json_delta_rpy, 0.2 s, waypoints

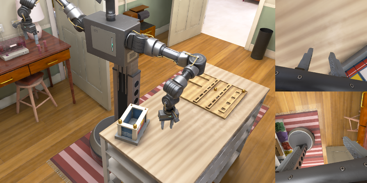R 349 -506 337, -1 0 -100, 0 -100 0, 110. L 292 614 94, 0 0 -100, 70 -72 0, 42. Base. Camera 1253 1046 1141, -66 -45 -61, -58 81 3

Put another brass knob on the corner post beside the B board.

{"right": {"position": {"x": -5.2, "y": -0.1, "z": 1.6}, "rotation": {"roll": 0.0, "pitch": -0.3, "yaw": 0.0}}, "left": {"position": {"x": -4.1, "y": -0.1, "z": 1.5}, "rotation": {"roll": 0.0, "pitch": -0.3, "yaw": 0.0}}, "base": {"forward": -32.6, "left": 0.0, "turn_left": 0.0}}
